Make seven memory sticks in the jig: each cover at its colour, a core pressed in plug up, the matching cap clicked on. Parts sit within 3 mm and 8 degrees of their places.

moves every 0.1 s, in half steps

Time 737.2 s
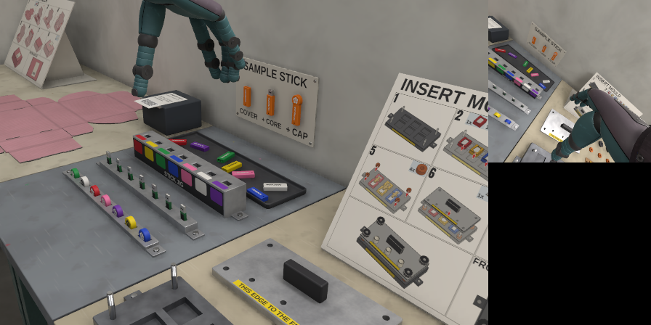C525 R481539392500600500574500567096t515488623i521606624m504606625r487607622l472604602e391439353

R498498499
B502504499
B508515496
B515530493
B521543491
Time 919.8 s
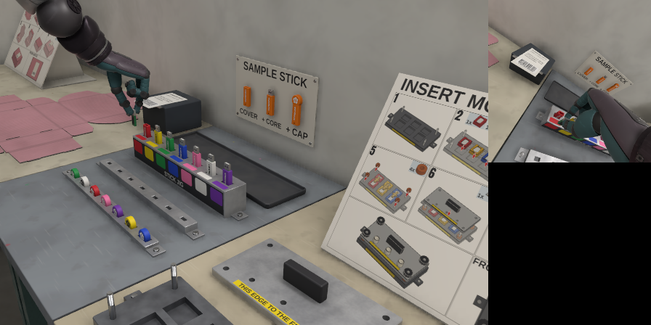C525 R443581491504600503583495555000t515540625i516555625m506544565r490541558l478541553e372463440

R531500523
R511500506
hold
hold
hold
hold
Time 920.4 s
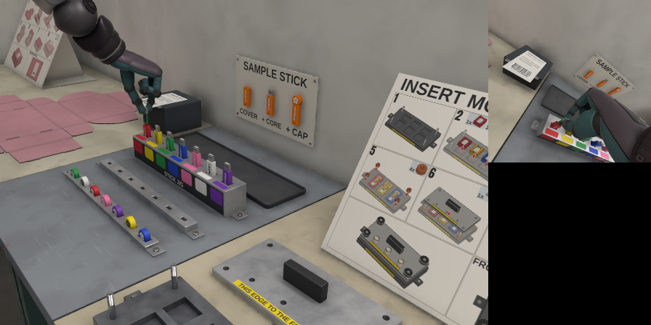C525 R447582494504600503583495555000t515540625i516555625m506545565r490542558l478541552e376465441

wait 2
R500500497503500500500
R500502497505498497500
R500506497
R500508497
R498508496
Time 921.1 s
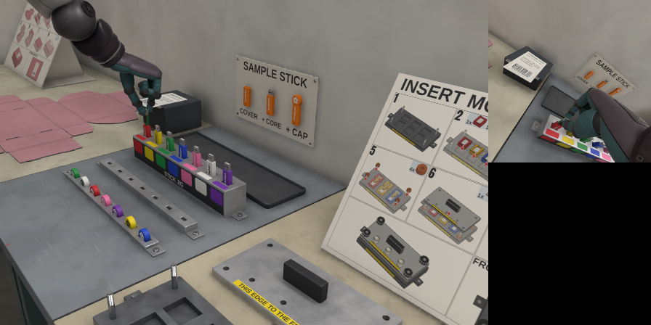C525 R447583494506600506583492556000t515540625i516555625m506545565r490542558l478541552e375466442

R501508496
hold
R500502497
hold
hold
R500510497500504500500t502515495i502486495l501499501
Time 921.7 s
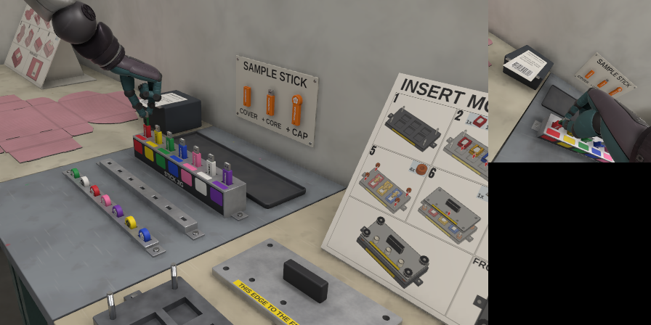C525 R447584494506600506583492556000t515540625i516555625m506545565r490542558l478541552e375467443

R500520497500508500500t504525489i505477489
R500528497500508500500t504530485i506471485r500501500l501500500
R498530499m500500499r500501499l500501499
R500528497i506471484m500500498
R498526496r500501498l500500499
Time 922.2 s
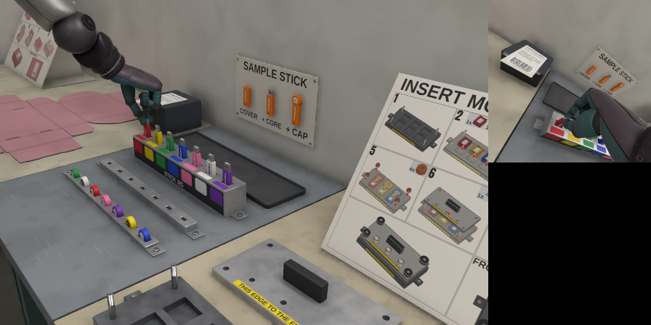C525 R447589494506600506585492552000t515542624i516555625m506545564r490542557l478542552e373471447

R498520496l500500499
R498516496
R498500496
R500482497
R500480497
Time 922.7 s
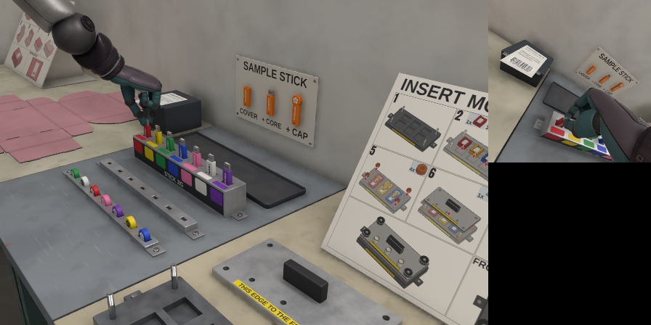C525 R447589494506600506585492552000t515542624i516555625m507545563r490543556l478542551e373471447

hold
hold
hold
hold
R500506497
R500512497t503523490i504477490
